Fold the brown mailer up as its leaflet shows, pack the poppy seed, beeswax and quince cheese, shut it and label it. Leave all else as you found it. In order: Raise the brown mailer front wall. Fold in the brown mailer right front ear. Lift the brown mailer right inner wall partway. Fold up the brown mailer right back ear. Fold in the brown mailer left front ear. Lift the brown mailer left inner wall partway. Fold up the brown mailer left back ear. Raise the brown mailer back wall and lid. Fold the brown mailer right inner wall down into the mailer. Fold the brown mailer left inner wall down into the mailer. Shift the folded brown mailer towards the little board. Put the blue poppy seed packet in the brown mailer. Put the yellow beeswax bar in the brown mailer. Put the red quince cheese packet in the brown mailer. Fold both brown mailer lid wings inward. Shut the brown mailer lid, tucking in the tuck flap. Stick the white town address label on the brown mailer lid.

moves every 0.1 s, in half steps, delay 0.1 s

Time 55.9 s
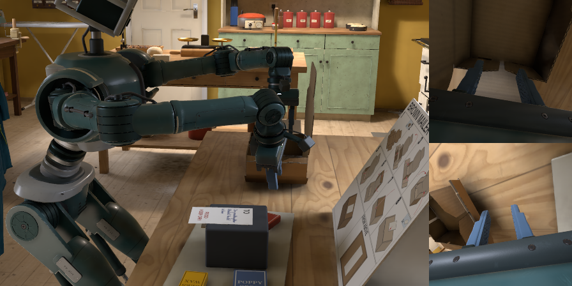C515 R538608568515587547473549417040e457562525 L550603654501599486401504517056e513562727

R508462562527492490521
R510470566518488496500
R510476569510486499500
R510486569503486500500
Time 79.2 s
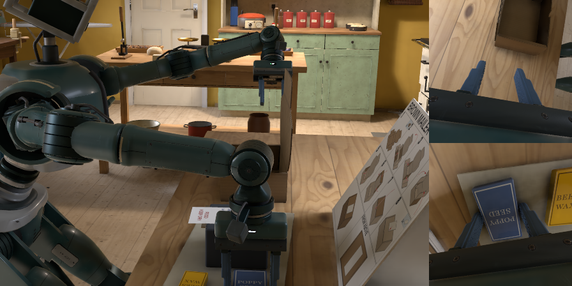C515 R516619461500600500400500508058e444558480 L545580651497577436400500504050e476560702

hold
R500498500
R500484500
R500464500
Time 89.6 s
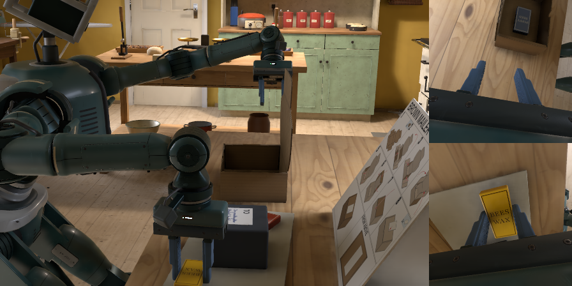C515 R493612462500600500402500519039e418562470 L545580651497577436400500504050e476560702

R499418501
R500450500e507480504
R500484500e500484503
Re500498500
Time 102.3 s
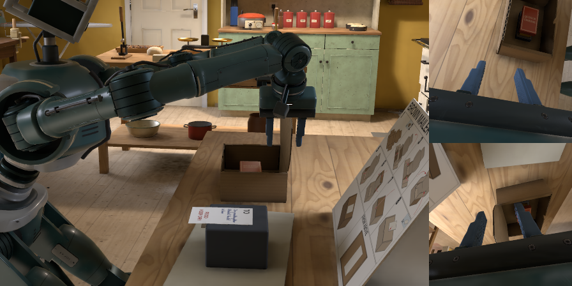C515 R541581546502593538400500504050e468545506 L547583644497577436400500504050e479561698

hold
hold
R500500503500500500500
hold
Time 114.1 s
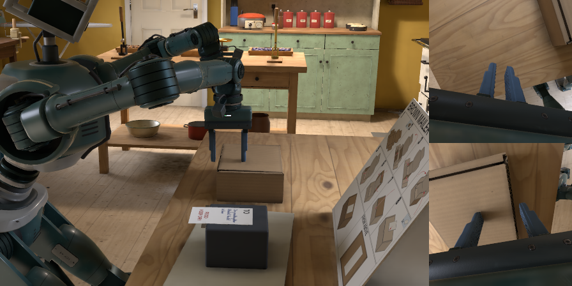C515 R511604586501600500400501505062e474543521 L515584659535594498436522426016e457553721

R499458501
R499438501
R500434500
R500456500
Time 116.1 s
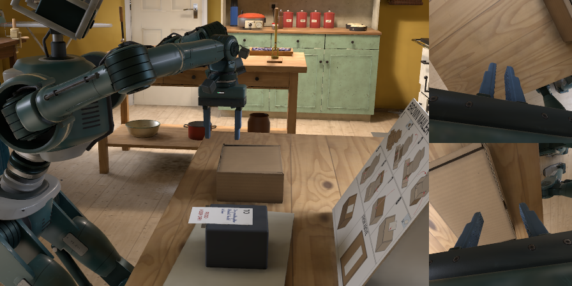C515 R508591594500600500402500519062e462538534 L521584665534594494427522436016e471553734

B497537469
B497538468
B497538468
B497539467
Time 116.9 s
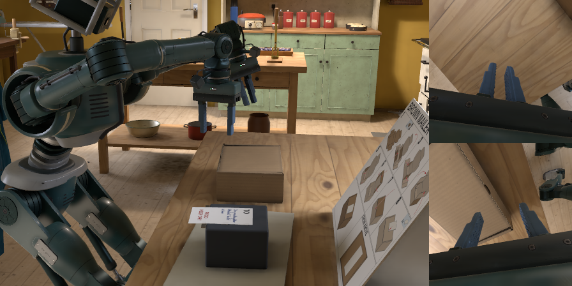C515 R504591606500600500407500538062e448538556 L531584673532594487416522451016e496553750

B497534471
B497532472
B497530474
B498527477
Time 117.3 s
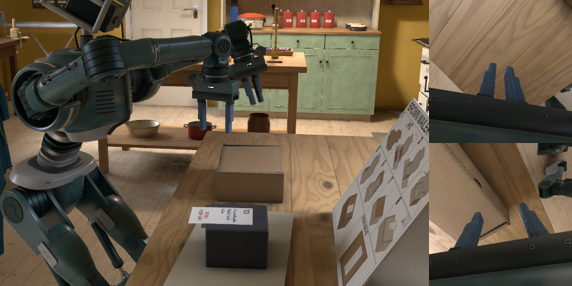C515 R504591611500600500411500546062e443538566 L537584676531594484412522459016e508553756

B498524479
B498521482
B498518485
B498515488
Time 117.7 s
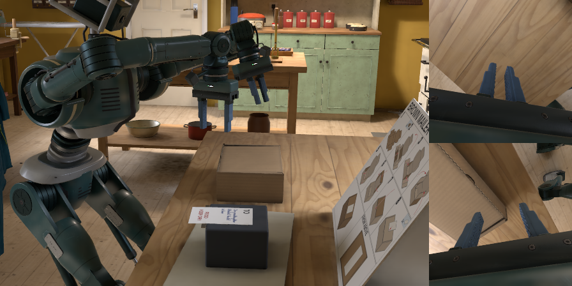C515 R504591615500600500414500551062e440538574 L540584677530594482409522464016e517553759

B499511491
B499507494
B500504497
hold
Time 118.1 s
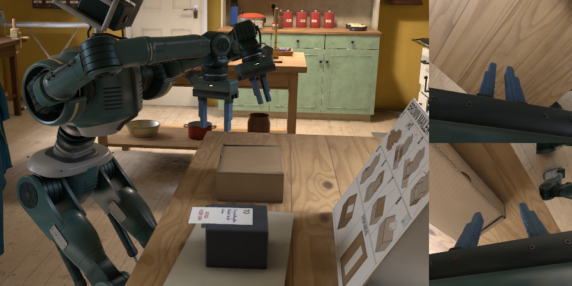C515 R504591617500600500415500553062e439538578 L542584678529594482408522466016e522553761

hold
hold
hold
hold
R486498460510528507497 L474502528497494508500
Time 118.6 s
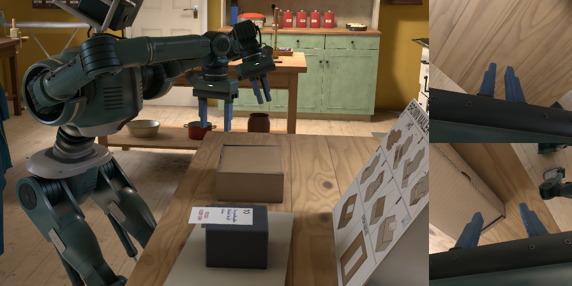C515 R504591617500600500415500553062e439538578 L542584678529594482408522466016e522553761

R473498419518554516500 L449506556493486516500
R468498402523564517500 L440506565491484520500
R471496405521564516495 L440506565490484521500
R472494407523564514500 L440506568490484521500
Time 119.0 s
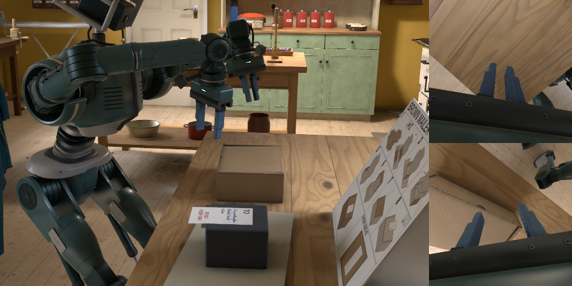C515 R498590598492598517447481583054e429543570 L530586691519596478411508456016e515557774

R472496407525564511495 L439506569491484520500
R475496407527564507500e445518467 L439506566491484520500
R476496405527564504500 L443504562490484518500
R479494405527564501500 L463502540493490513500
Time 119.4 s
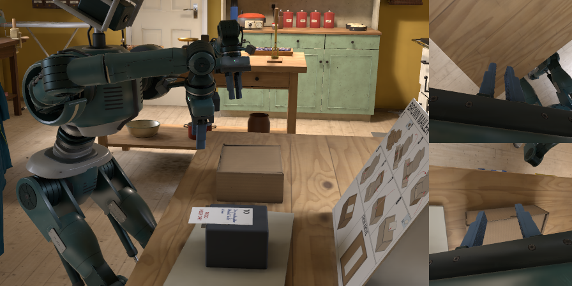C515 R493590580498593536487464592049e421546564 L519587704510596474416494446016e506562786

R480494404527564499495
R482494402527562496500
R482494402525562492500
R483494401524564487500
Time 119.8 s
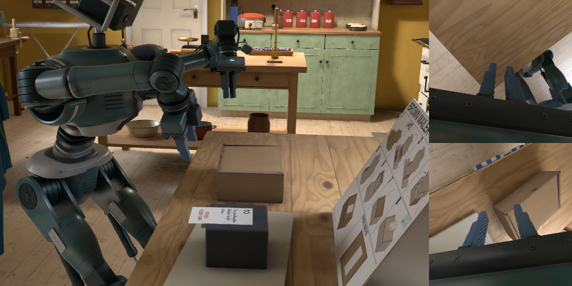C515 R488588559521584550528446579044e409552559 L516587707507596472418490444016e501565791

R483492398523564486495
R483492398520562483500
R485494400517562480500
R483492398516562479500e439516498
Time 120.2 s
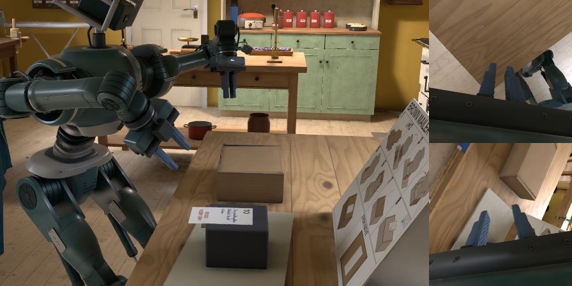C515 R485587537553572545552430549039e396557556 L516587707507596472418490444016e501564791

R483492395514560477495e449514500
R483492395510560476500e450514501
R482494397507560476500
R480490398507558476500
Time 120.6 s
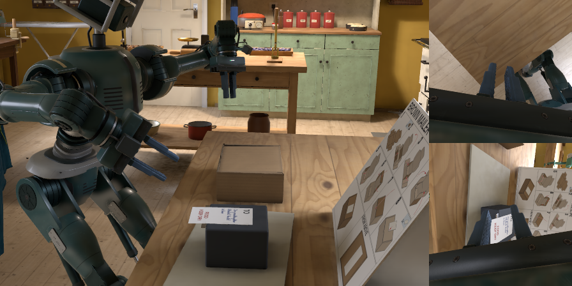C515 R480585512582555516553416513034e382562556 L516587707507596472418490444016e501565790

R480492407506554477500
R487496442503534486500
hold
R501498499
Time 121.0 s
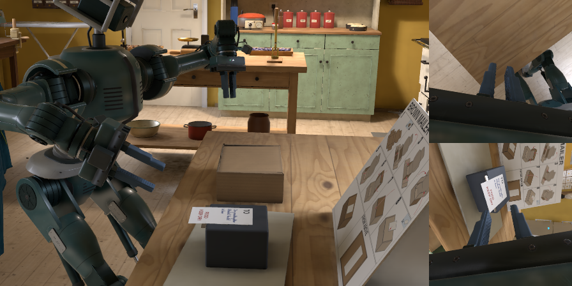C515 R477584499589545495545411498034e378564556 L516587707507596472418490444016e501565790

R500500500500500500500
R503504500500500497496
R514528500499500487500
R525554500497502477500
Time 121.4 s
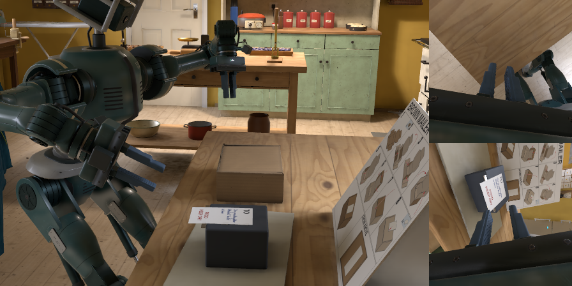C515 R478585499590543495543410498030e378564556 L516587707507596472418490444016e501565790

R530568499499502473500
R534564497499502473496
R545548497499502479500
R554532497499502484500
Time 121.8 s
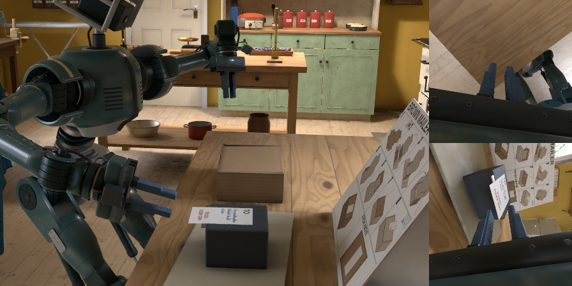C515 R487599498597524493524403498026e382574556 L516587707507596472418490444016e501565790

R548514497500500492500
R535504499
R518500499
R506500500
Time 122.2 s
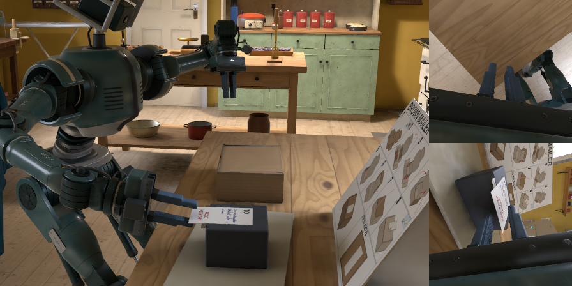C515 R494601498598521494521402498026e389577555 L516587707507596472418490444016e501565790

hold
R500500500500500500474
hold
R500500500
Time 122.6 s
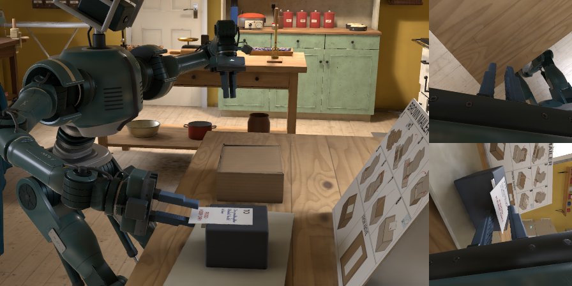C515 R495601498598521493521402498016e390577555 L516587707507596472418490444016e501565790

hold
hold
hold
R497504500
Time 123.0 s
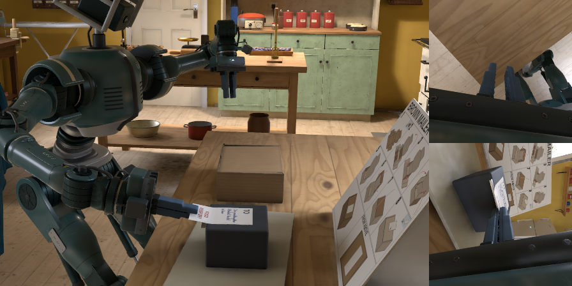C515 R495601498598520493520402498000e390577555 L516587707507596472418490444016e501565790

R486496500
R473486501
R466478503
R467476504
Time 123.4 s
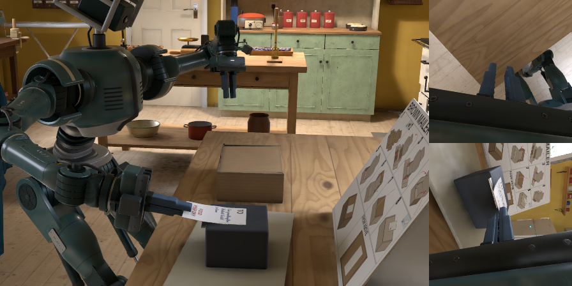C515 R490598498598521493520402498000e385575555 L516587707507596472418490444016e501565790

R458470503 L500500500
R446462503
R439458504
R441458506
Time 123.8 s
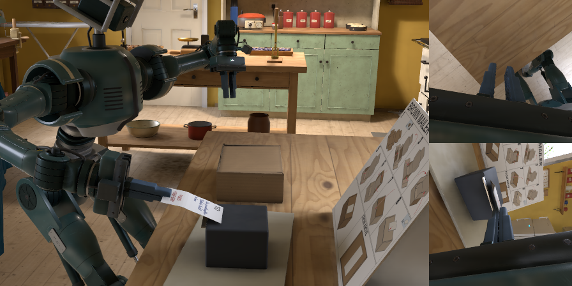C515 R479590499598521493521402498000e374572557 L516587707507596472418490444016e501565790

R441456506
R445460504
R465476501
hold
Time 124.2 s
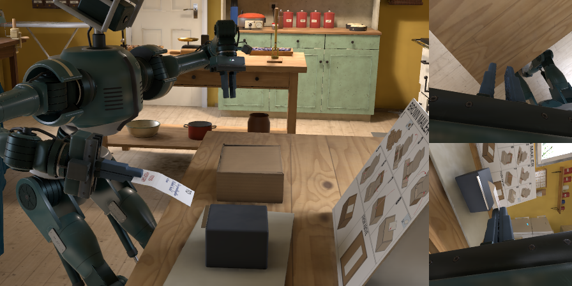C515 R469583500598521493521402498000e366570559 L516587707507596472418490444016e501565790

R501500501
hold
R503496506
R518482535499500504500
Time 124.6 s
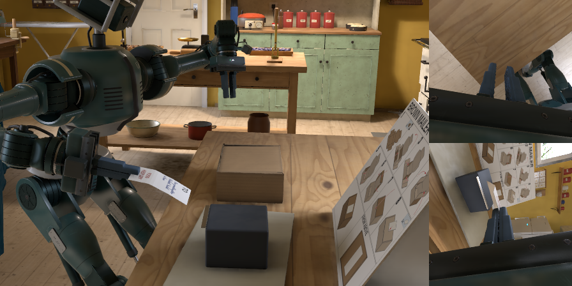C515 R469582500598521493521402498000e365570560 L516587707507596472418490444016e501565790

R532466569500500508500
R541460589501500510500
R542464591501500510500
R544470592500500508500
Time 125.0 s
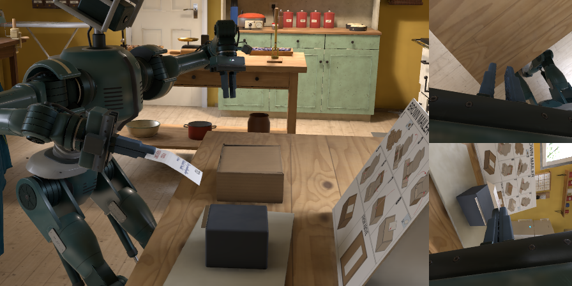C515 R477575517596527493527404498000e361569561 L516587707507596472418490444016e501565790

R544476592500500508500
R545482593501500510500
R545490593501500510500e520486494
R546496595503500508500e525482492
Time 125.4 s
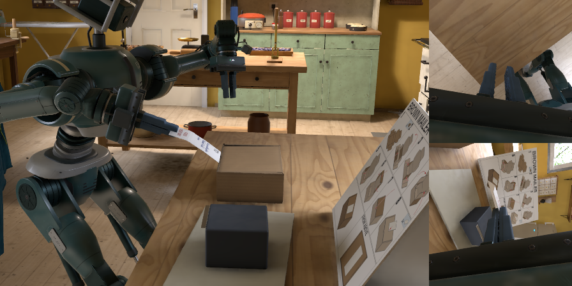C515 R485571535594533493533405498000e363568561 L516587707507596472418490444016e501565790

R548496596503500508500
R546498595501502510500
R544498595501502510500
R545502596501500510500
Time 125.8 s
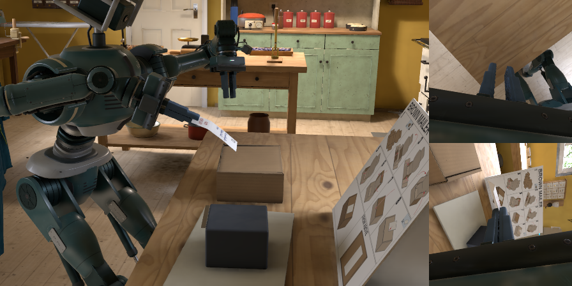C515 R495570556592539493539408497000e370564558 L516587707507596472418490444016e501564791

R546510595501500510500e565474489
R546520595501500510500e571474492
R545526593500500508500e578476496
R545532593500500508500e585478500
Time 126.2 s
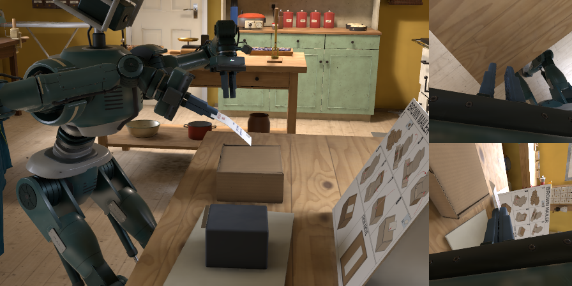C515 R506574579588546494546411497000e389558556 L516587707507596472418490444016e501565791

R541532586501502507500
R524522552503502506500
R507508518
hold
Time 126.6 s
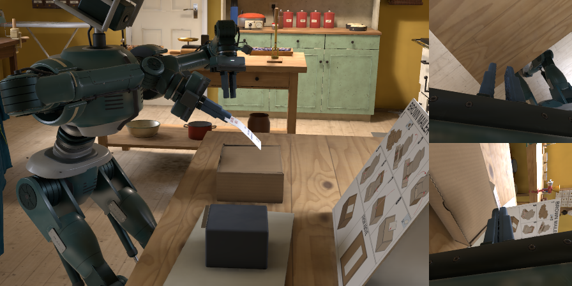C515 R512578591586550493550413496000e400556556 L516587707507596472418490444016e501565791

R499500499500498500500
hold
hold
R524512499499500507500
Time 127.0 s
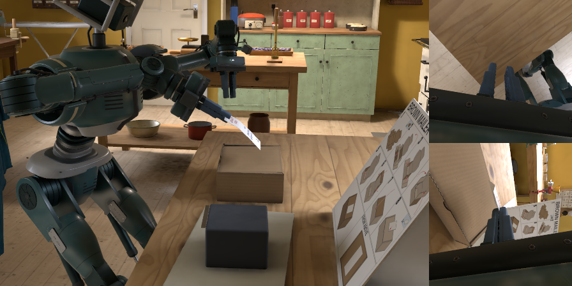C515 R512578591586550494550413496000e400556556 L516587707507596472418490444016e501565791

R545526497500500514500
R542540497503502523500
R524548499503502528500
R503548500501500530500e534488511
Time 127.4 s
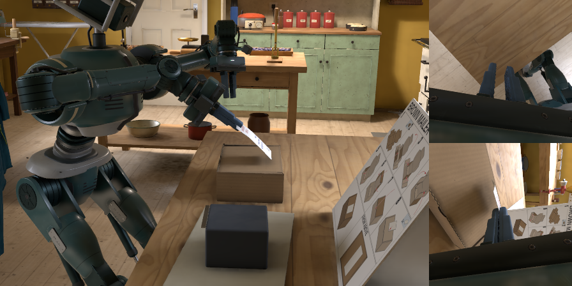C515 R519585591579561494561421495000e409555558 L516587707507596472418490444016e501565791

R487546501503500531500e518488507
R482542501503500531500e518492507
R484540501503500528500e523494509
R493534501501500524500
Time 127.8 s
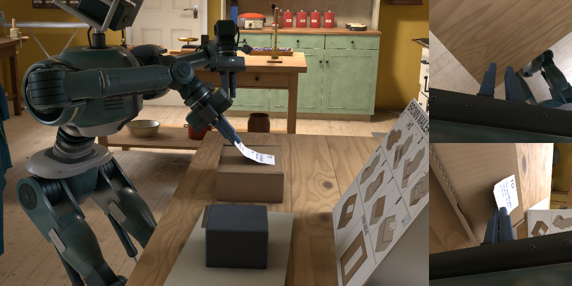C515 R517596591561579495579439493000e416553560 L516587707507596472418490444016e501565791

R500524500501500521510
R503512500501500524500
R503504500503500528522
R503502500503500534500
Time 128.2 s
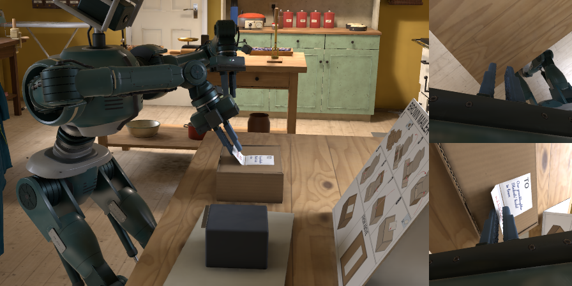C515 R517599591548588496587452493013e421552562 L516587707507596472418490444016e501565791

R503504500503500540517
R503508500504500541500
R501510501503500540517
R501510501503500537500
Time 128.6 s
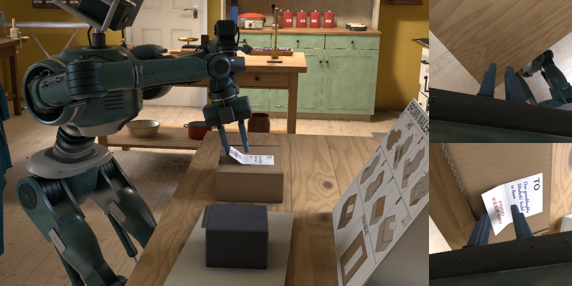C515 R517600591521598499598479492039e432550569 L516587707507596472418490444016e501565791

R499510501503500534519
R490512501501500527500
R482510501500500520500
R484512501500500511500
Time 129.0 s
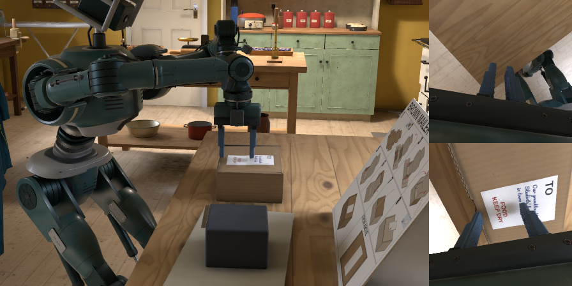C515 R516603591497600500600503492062e443550577 L516587707507596472418490444016e501565791

R492514500501500507500
R497510500
hold
hold
R513484501500500497503
